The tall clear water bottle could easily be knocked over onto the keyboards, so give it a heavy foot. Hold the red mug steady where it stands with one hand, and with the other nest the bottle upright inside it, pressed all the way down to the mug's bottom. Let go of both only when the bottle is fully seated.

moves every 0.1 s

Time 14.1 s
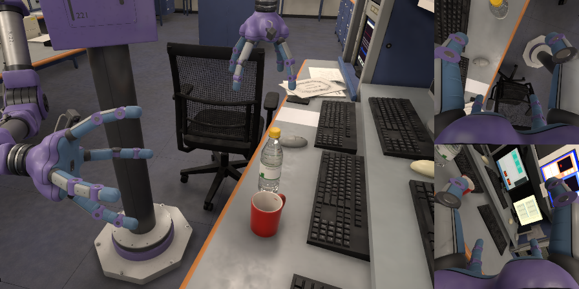C533 R459584360599509495498469405195t500390679i609500679m500609679r391500679 L531576467500600500431500427195t500610679i610500679m500390679r390500679

hold
Ri503500499r497500499
Ri513500494r487500494
Ri523500489r477500489
Ri526500486r474500486
Ri522500486r478500486
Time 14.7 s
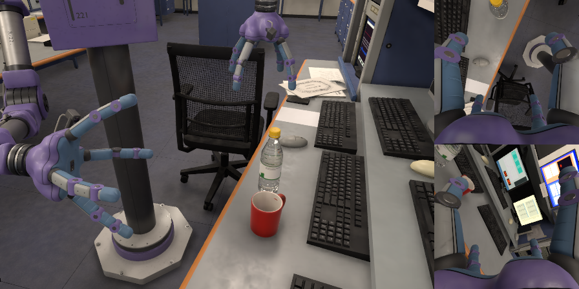C533 R459584360599509495498469405195t500390679i634500667m500609679r366500667 L531576467500600500431500427195t500610679i610500679m500390679r390500679

Ri516500488r484500488
hold
hold
Rt500501500m500499500 Lt500499500i499500500m500501500r501500500
Rt500512500m500488500 L501501497499498501500t500488500i488500500m500512500r512500500
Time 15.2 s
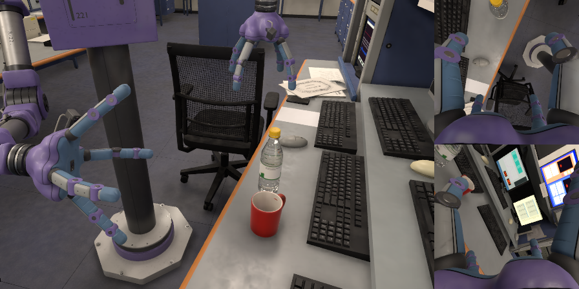C533 R459584360599509495498469405195t500391679i646500658m500609679r354500658 L531576467500600500431500427195t500609679i609500679m500391679r391500679

R500501499501500501500 L501502492498495503500i488500500m500512500r512500500
R501502498503500501500t500511500m500489500 L502503487497491505500t500489500i489500500m500511500r511500500
R501503497503501502500t500507499m500490499 L503504482496488506500t500494500i489500500m500511500r511500500
R501503498503501502500t500505500m500489500 L504505478495486507500t500495500i489500500m500511500r511500500
R501504497504501503500t500505500m500489500 L504506476494486507500t500495500i489500500m500511500r511500500
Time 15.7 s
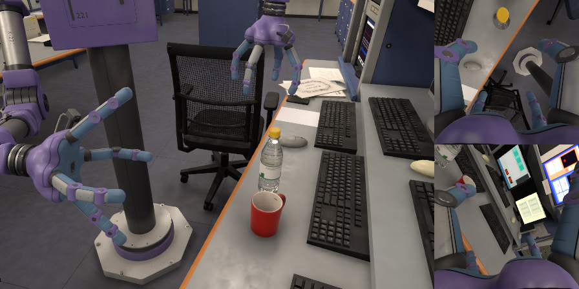C533 R459586359599512495498474404162t500407679i646500658m500589679r354500658 L533578458491599492448488415163t500593679i589500679m500411679r411500679

R501505496505500503500t500506500m500488500 L504505475494486507500t500494500i489500500m500511500r511500500
R501505496506500503500t500508500m500489500 L504504475493485508500t500493500i489500500m500511500r511500500
R501505495507501504500t500508500m500489500 L503504475493485508500t500492500i489500500m500511500r511500500
R502505495506501504500t500508500m500488500 L503504475493485508500t500491500i489500500m500511500r511500500
R502505495506501504500t500508500m500488500 L503504475492486507500t500491500i495500500m500505500r505500500
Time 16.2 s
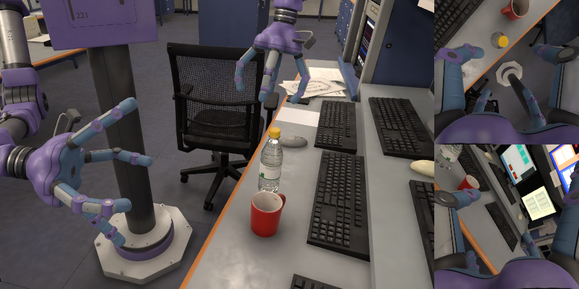C533 R460589357598519496499484401135t500418679i646500658m500572679r354500658 L534581444481595477475473407136t500582679i574500679m500426679r426500679

R502506495507501504500t500508500m500488500 L503504475492485507500t500491500i495500500m500505500r505500500
R502505496507501504500t500508500m500488500 L503503477492485508500t500491500i497500500m500503500r503500500
R501505495506501504500t500508500m500488500 L503503477492486508500t500501500
R501505496505501504500t500510500m500488500 L502503478492486507500t500494499i485500498m500515498r515500498
R501504497504501503500t500511500m500488500 L501503480492486507500t500498500i497500500m500503500r503500500
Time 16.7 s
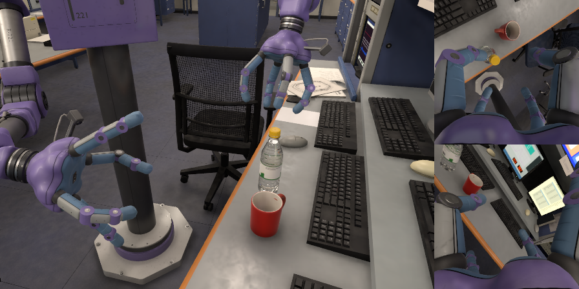C533 R461592354596526496498495400104t500432679i646500658m500555679r354500658 L536582431478588459505459409118t500573679i564500678m500436678r436500678

R501503497504500502500t500512500m500494500 L501503482492485508500t500487499i486500498m500514498r514500498
R501502498503500502500t500512500m500494500 L501503484492485508500t500498500i507500501m500493501r493500501
R501502498502501502500t500512500m500497500 L501503486492486508500
R500502499502501501500t500504500m500498500 L501503488492486507500
Rt500505498i498500501m500491497r502500501 L501503491493485507500
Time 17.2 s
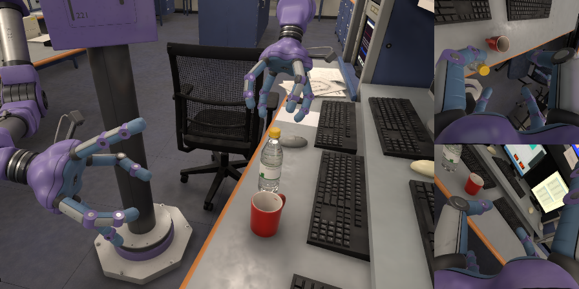C533 R461593353596529497497500400082t500447679i646500658m500548679r354500658 L537583423479578441534450421118t500569679i569500679m500431679r431500679

Rt500505500i500500499m500499500r500500499 L500502493493485508500
R500500500t500507499i499500501m500491498r501500501 L501501496493485507500
Rt500513497i495500504m500484495r505500504 L501501498494485507500
Rt500501501i501500499m500504501r499500499 L501500499494485507500
Rt500498501 L501500501495484507500
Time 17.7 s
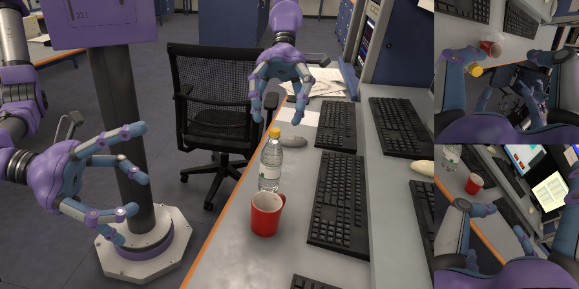C533 R461593353596529497497500400063t500456678i643500660m500538677r357500660 L538583420488569429561448440119t500569679i569500679m500431679r431500679

L503499503495484507500
L503498505496484507500
L503497506497484507500
L503497507497484507500
L503495508498484507500
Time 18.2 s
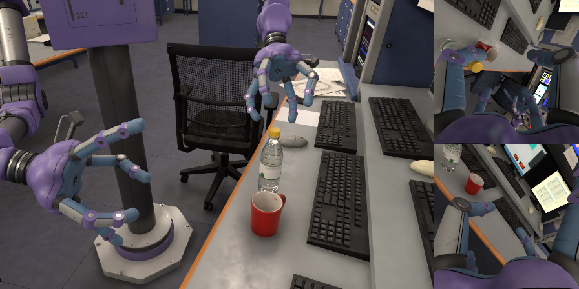C533 R461593353596529497497500400075t500453679i646500657m500548679r354500657 L540582423502563423582455465119t500569679i569500679m500431679r431500679

L503495509498484508500
L503494508499485508500
L504494508500485508500
L504493509500484508500
L504493509500484509500
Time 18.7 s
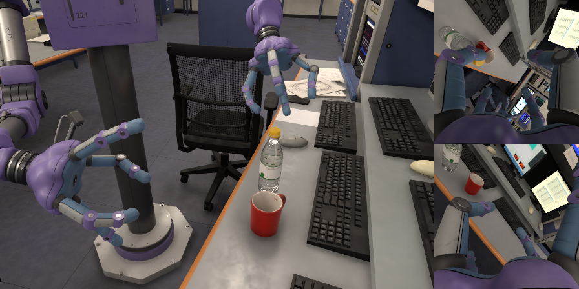C533 R461593353596529497497500400075t500453679i646500657m500548679r354500657 L542579428515564424594468492119t500569679i569500679m500431679r431500679

L504493509501485510500
L503493508502486510500
L503492508502486510500
L503492507502486511500
L503492507502487512500
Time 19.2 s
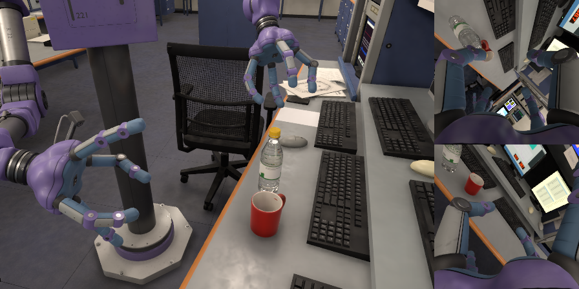C533 R461593353596529497497500400075t500453679i646500657m500548679r354500657 L544575432521570431598487516119t500569679i569500679m500431679r431500679

L503491507502487511500
L503491506502487512500
L503492505503488512500
L503493503503488512500
L503494502503488512500
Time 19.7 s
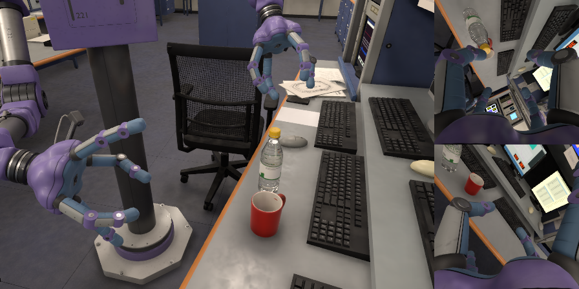C533 R461593353596529497497500400075t500453679i646500657m500548679r354500657 L545571435520577439592507539119t500569679i569500679m500431679r431500679

L503494501503488512500
L503496501503487512500
L502499499504487512500
L502503498504487512500
L502507496504487510500
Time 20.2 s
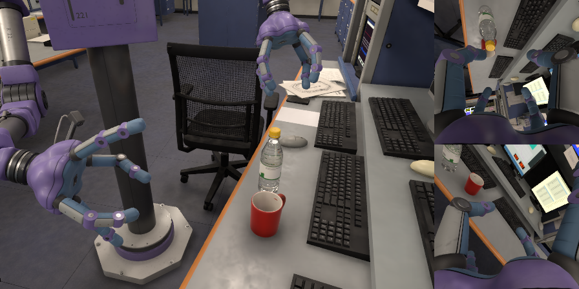C533 R461593353596529497497500400075t500453679i646500657m500548679r354500657 L546571435515584448576524561119t500569679i569500679m500431679r431500679

L500511495504486509500
L497516493504485509500
L494520493504485508500
L491524493504485507500
L487527493504485506500
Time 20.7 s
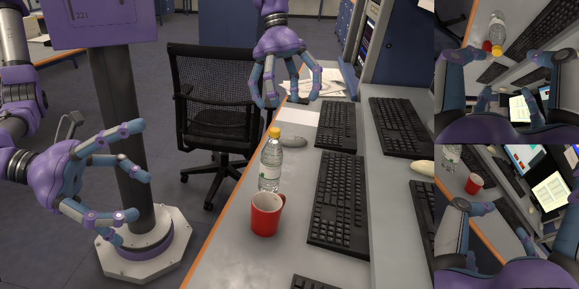C533 R461593353596529497497500400075t500453679i646500657m500548679r354500657 L544581432516590458552529581119t500569679i569500679m500431679r431500679

L484529495504485505500
L483528497504486505500
L485523499503489503500
L489516498504492501500
L491508496
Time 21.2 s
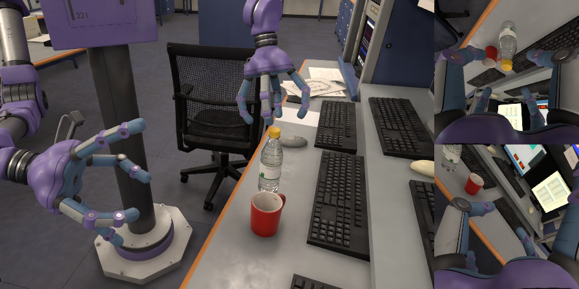C533 R461593353596529497497500400075t500453679i646500657m500548679r354500657 L538592432514591461536532588119t500569679i569500679m500431679r431500679

hold
hold
hold
L493506495
L493506495506495498500
L494505495505492500500
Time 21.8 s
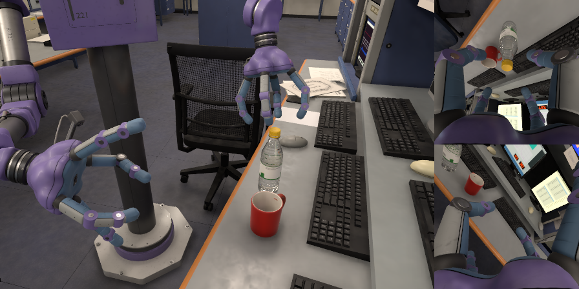C533 R461593353596529497497500400075t500453679i646500657m500548679r354500657 L537592432513591461534533588119t500569679i569500679m500431679r431500679

L496503494505490502500
L498499494504488504500
L499496495503486506500
L501494495502484508500
L502492497502482510500
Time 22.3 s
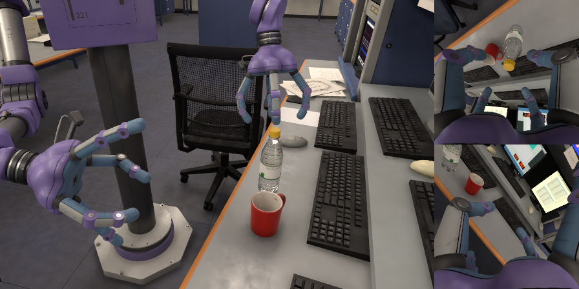C533 R461593353596529497497500400075t500453679i646500657m500548679r354500657 L538591431508593463507536593119t500569679i569500679m500431679r431500679

L503491499501481512500
L503490500500480513500
L504490502499480514500
L504489502499481514500
L504489503500483513500
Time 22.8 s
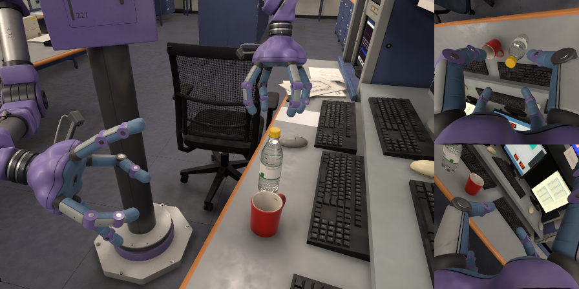C533 R461593353596529497497500400075t500453679i646500657m500548679r354500657 L539585431498593464465533588119t500569679i569500679m500431679r431500679

L503490503500485512500
L503491502500487510500
L502494502501490507500
L501496501501494504500
L500498501500498502500
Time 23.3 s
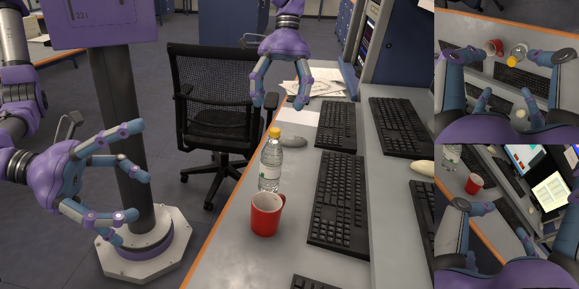C533 R461593353596529497497500400075t500453679i646500657m500548679r354500657 L540582432492593464446526580119t500569679i569500679m500431679r431500679

hold
L500500500500500500500
hold
hold
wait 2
L501499501
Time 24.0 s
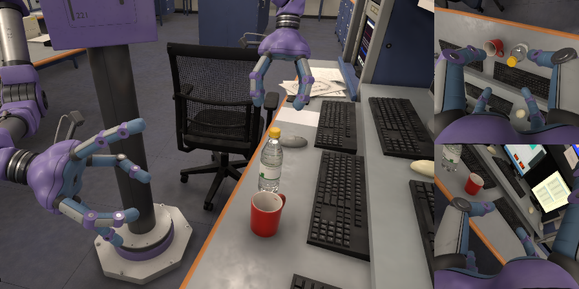C533 R461593353596529497497500400075t500453679i646500657m500548679r354500657 L540582432492593464446526580119t500569679i569500679m500431679r431500679

L501499502500500501500
L502498503
L502498503500499501500
L503497504
L503497505501499501500
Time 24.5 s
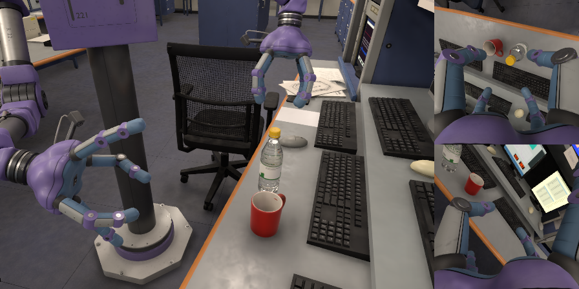C533 R461593353596529497497500400075t500453679i646500657m500548679r354500657 L541580434491593463444526579119t500569679i569500679m500431679r431500679

L504496506501499502500
L504496506
L504496507500499502500
L505496508501499502500
L506496508501499502500
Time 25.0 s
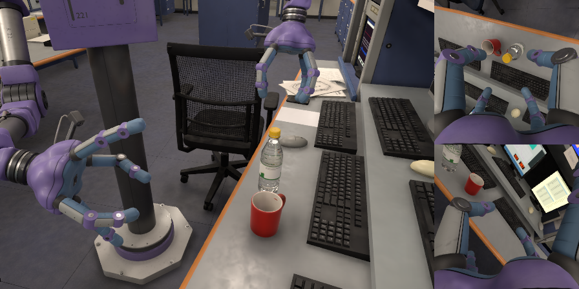C533 R461593353596529497497500400075t500453679i646500657m500548679r354500657 L543578438488593464442523578119t500569679i569500679m500431679r431500679

L505496509501499503500
L505496510501498503500
L506496510501498502500
L506497511501499502500
L506497511501499503500
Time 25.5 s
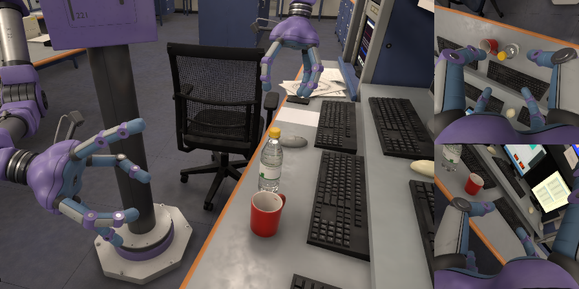C533 R461593353596529497497500400075t500453679i646500657m500548679r354500657 L546576444484592465439519577119t500569679i569500679m500431679r431500679

L506497511501498503500
L506498511501498502500
L506499511501499502500
L506500511501499502500
L505501510501498502500
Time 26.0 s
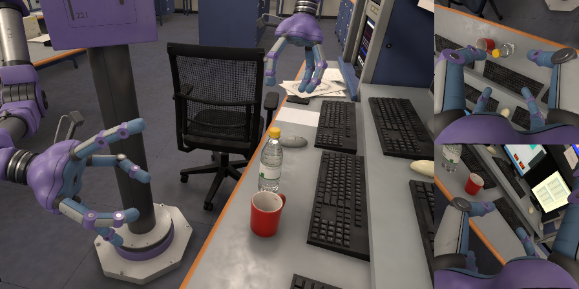C533 R461593353596529497497500400075t500453679i646500657m500548679r354500657 L549575449481592466436515575119t500569679i569500679m500431679r431500679

L505502510501498502500
L505502509
L505503508501499501500
L504504508502498501500
L504505507502498501500
